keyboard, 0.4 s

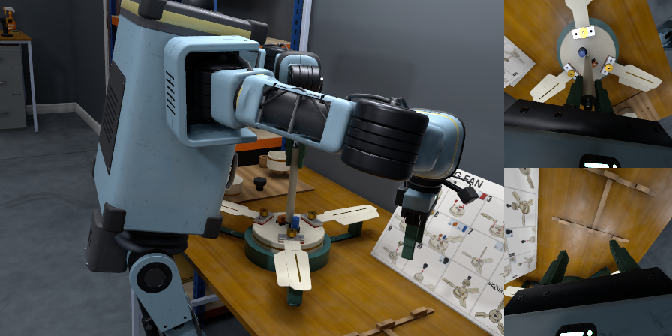R 349 462 909, 0 100 0, -49 0 -87, 74. L 136 413 1223, 0 100 1, -93 -1 37, 20. Base. Camera 668, 2 34 94, 100 -6 0

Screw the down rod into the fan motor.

L> f3 x12
